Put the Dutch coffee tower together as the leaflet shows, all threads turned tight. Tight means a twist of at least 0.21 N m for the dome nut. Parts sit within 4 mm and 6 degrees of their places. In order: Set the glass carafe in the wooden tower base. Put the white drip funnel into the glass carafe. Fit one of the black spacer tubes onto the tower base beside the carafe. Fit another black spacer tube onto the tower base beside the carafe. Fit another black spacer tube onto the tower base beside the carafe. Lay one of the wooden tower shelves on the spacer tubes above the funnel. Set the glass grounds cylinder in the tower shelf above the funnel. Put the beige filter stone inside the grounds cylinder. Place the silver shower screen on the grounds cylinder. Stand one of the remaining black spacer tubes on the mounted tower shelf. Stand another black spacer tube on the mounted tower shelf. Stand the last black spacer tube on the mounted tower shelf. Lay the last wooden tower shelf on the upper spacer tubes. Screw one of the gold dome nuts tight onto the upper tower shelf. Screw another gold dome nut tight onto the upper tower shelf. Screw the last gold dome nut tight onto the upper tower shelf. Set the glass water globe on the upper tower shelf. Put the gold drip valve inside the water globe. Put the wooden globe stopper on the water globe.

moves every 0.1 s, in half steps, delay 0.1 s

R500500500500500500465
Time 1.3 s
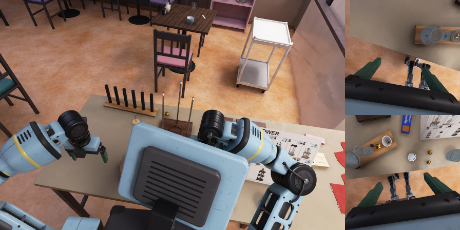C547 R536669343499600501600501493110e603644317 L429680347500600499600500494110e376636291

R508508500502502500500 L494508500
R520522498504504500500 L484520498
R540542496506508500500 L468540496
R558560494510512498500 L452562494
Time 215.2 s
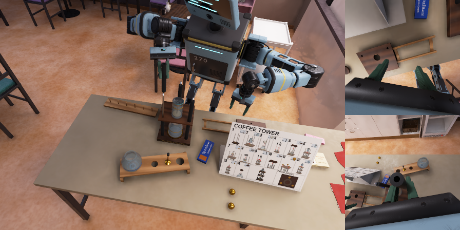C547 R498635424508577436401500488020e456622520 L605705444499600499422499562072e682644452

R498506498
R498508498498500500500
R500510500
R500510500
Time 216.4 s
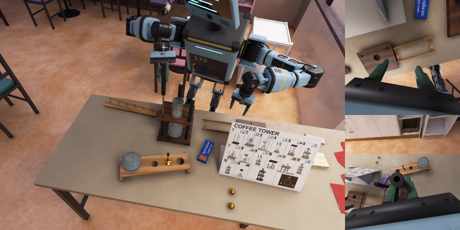C547 R497639424508576435401500488020e455624521 L605705444499600499422499562072e682644452

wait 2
R500514500500500500506
R500532500
R500558500
R500578502
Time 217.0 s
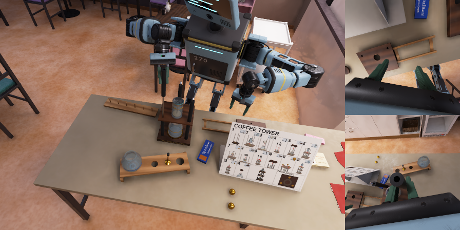C547 R497643424508576436401500488020e454626521 L605705444499600499422499562072e682644452

R500590502
R500592500e486536504
R500594500
R500590502
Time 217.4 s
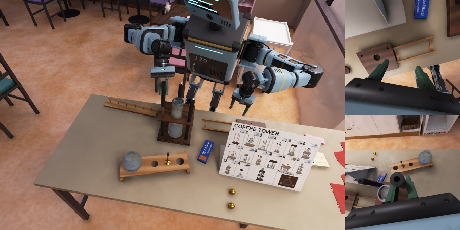C547 R497662424508576435401500488020e450635522 L605705444499600499422499562072e682644452

R502576502
R502558502
R500534502
R500518502500500500518
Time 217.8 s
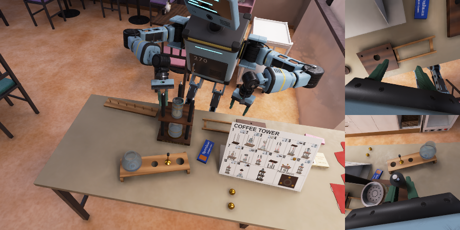C547 R497679423507576436401500488020e449642522 L605705444499600499422499562072e682644452

hold
hold
hold
hold
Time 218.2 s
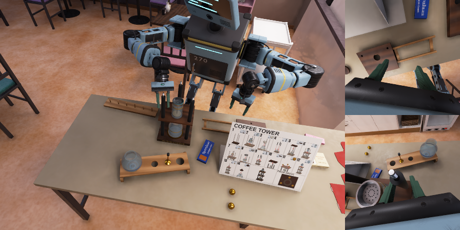C547 R497681424507576436401500488038e449644522 L605705444499600499422499562072e682644452

hold
R500492508 L514506498498496500500
R498482516 L530516496496490502500
R496466530 L554528494494482504500
R496454542 L576540490492476506500
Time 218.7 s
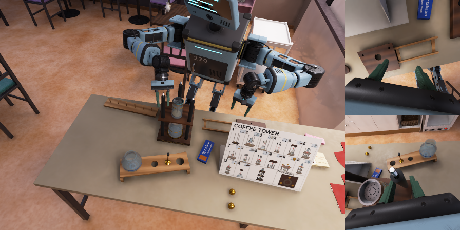C547 R497679425507576435401500488038e448643523 L608707443498600498419500559072e685646455

R494448550 L588546489492472506500
R494448556 L594548491490472504518
R490450566e478472552 L594548489488470504500
R486452576 L592548489490470504500
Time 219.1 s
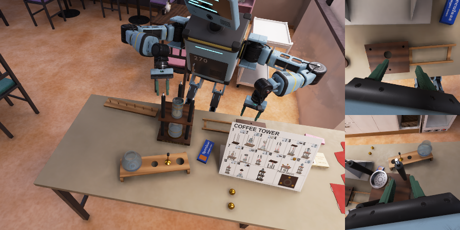C547 R496669436507576435401500488038e444638531 L627716441496599491409500542073e701652472

R481456586 L590546489490472504500e537518590
R481460592 L584542491490474502500
R481458596 L562530492492480502500
R479460592 L540520496496488500500
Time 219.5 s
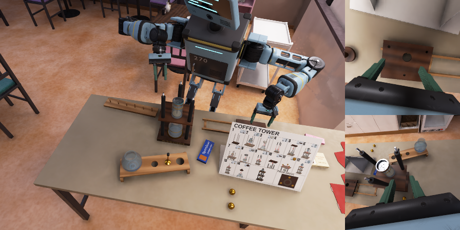C547 R493658455508576435401500488038e438634546 L646726439496598482402500521090e710656492

R484470574 L518510496498494500500
R490480550
R496488524 L502500498
R498496506
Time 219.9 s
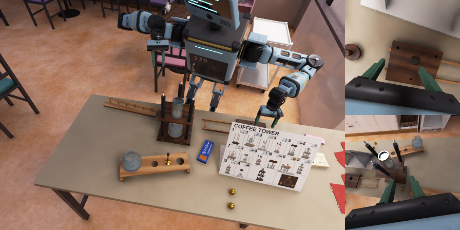C547 R489651471508576435401500488038e435634561 L652729438496598480401499515090e711656496

L500500500
hold
hold
hold
L500510498
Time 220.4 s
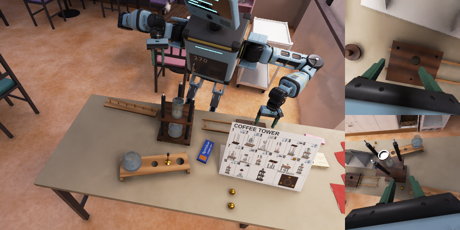C547 R489651472508576436401500488038e435634561 L652729438496598480401500516090e711656496

L502522496
L502536494
L502548492498498500500
L500554490
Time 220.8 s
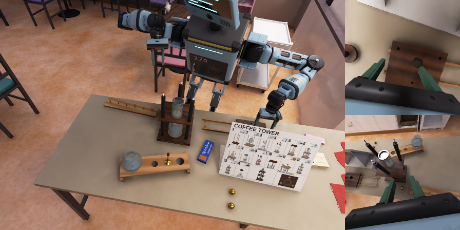C547 R489651472508576436401500488038e435634561 L652735437497598480401500515090e711656494

L498552490500500500500
L498540490
L500526494
hold
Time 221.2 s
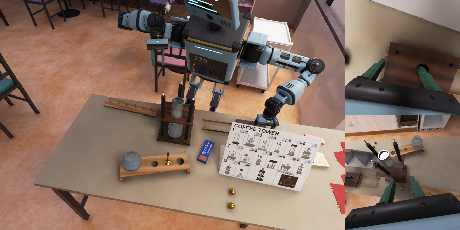C547 R489651472508576436401500488038e435634561 L652745435497598480401500515090e708656487

L500502500
hold
L500500500500500500480
hold
hold
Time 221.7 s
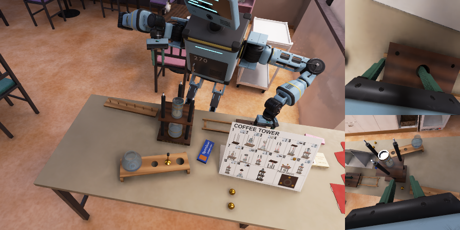C547 R489651472508576436401500488038e435634561 L652746435497598479401500515087e708656486

hold
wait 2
L500496500500500500490
L500490500
L500480500
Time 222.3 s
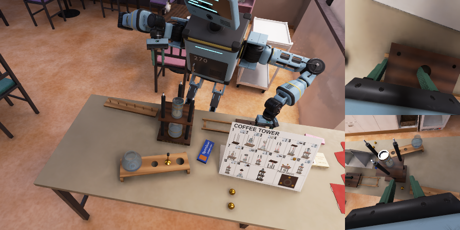C547 R489651472508576436401500488038e435634561 L652746435497598479401500515076e708656487

L500470500
L500468500
L498474500e504504516
L500486500e504506510
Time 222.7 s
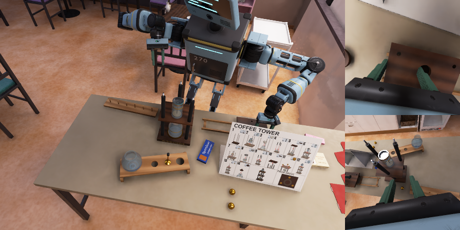C547 R489651472508576436401500488038e435634561 L652740435497598479401500515076e709655489

Re502494502 L500494500
hold
hold
hold
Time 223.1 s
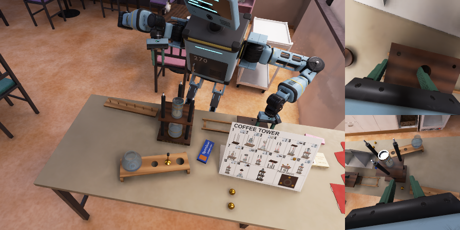C547 R489651472508576436401500488038e435633562 L652739435497598479401500515076e710656490

L490488498
L478474496
L460454490
L446438488
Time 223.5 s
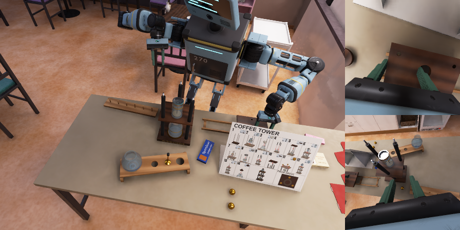C547 R489651472508576436401500488038e435633562 L650736434497598479401500515076e709656489

L438428486
L434424484
L432422482
L432422484
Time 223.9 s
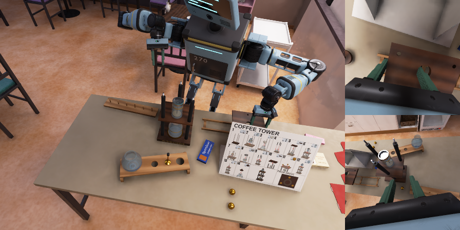C547 R489651472508576436401500488038e435633562 L637721431497598479401500515076e705654479

L434422484
L434422484e454464440
Re502494502 L432422484e450456442
L432424484e446458446
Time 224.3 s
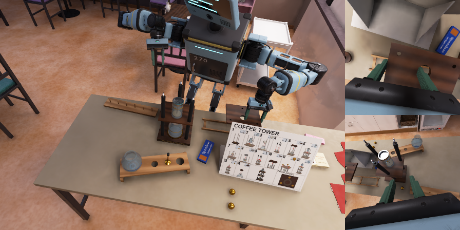C547 R489651472508576436401500488038e435633562 L622704427497598479401500515076e695648465

R500502502 L434424484e444458452
L434420484
L434422484
L432422484500502502500
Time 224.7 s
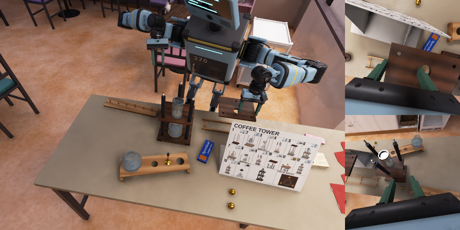C547 R489651472508576436401500488038e435633562 L607687423497598479401500515076e683638454

L432424484
L434422484
L432422484e428450480
L430426484e422450484
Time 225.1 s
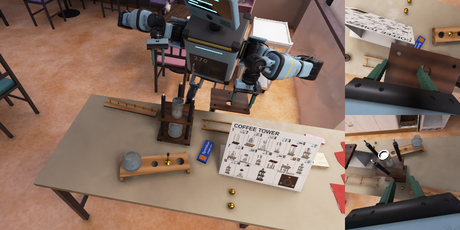C547 R489651472508576436401500488038e435633562 L592669419497598480401500515076e668629447

L426436486500500500500e422456488
L422446486
L414456487500498500500
L408470489
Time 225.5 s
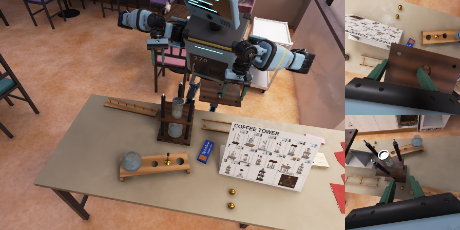C547 R489651472508576436401500488038e435633562 L576655415497598480401500515076e650619444

L402484491500498502500
L400496495
L398506501e404494507
L400512505e404496513
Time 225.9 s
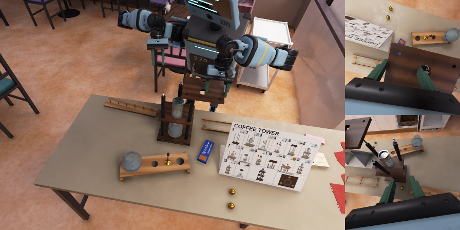C547 R489651472508576436401500488038e435633562 L554651413497598480401500513076e628616443

L404514509e408504515
R500500500 L412518509500502502500e416508517
L434514508e434506516
L460512506e464508510
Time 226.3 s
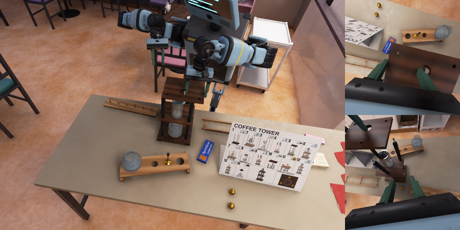C547 R489651472508576436401500488038e435633562 L533654415497598480401500514076e607616447

L482504502e484506504
L496500500
hold
hold
